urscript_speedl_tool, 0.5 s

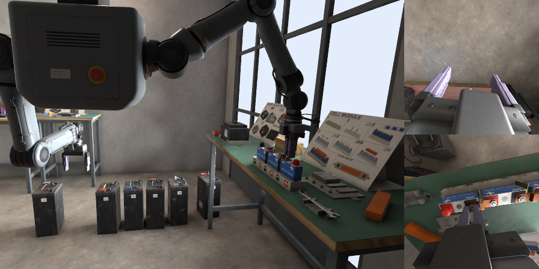R 351 239 916, 0 100 0, -21 0 98, 12. L -629 424 1188, 0 100 0, 100 0 6, 94. Base. Camera 1175, 1 19 98, 100 -3 0

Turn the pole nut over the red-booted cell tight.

speedl(in_tool([0.003, -0.005, 0.000, 0.00, 0.00, 1.10]), a=5) # right
rq_move(255) # right
speedl(in_tool([0.000, 0.000, 0.000, 0.00, 0.00, 0.00]), a=5) # left
rq_move(0) # left
set_base([0.000, 0.000, 0.000])
